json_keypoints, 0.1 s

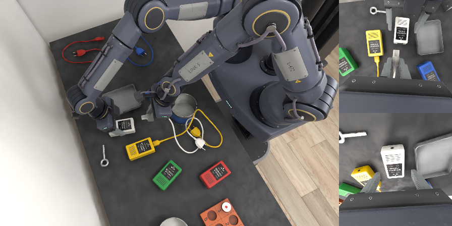R 563 -63 67, -33 8 -94, -24 -97 0, 80. L 454 -16 128, 37 -11 -92, -23 -97 2, 18. Base. Camera 536 335 912, -17 -38 -91, -91 41 0
{"right": {"points": [603.3, -72.8, 179.5, 575.1, -15.1, 66.6, 551.5, -111.8, 66.9]}, "left": {"points": [409.6, -3.4, 238.2, 450.0, -34.4, 127.9, 458.7, 2.3, 127.3]}, "base": [0.0, 0.0, 0.000]}

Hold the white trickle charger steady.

{"right": {"points": [603.3, -72.8, 179.5, 575.0, -15.2, 66.5, 551.4, -111.9, 67.0]}, "left": {"points": [412.1, -19.7, 193.2, 452.2, -41.4, 81.7, 457.0, -21.8, 81.4]}}
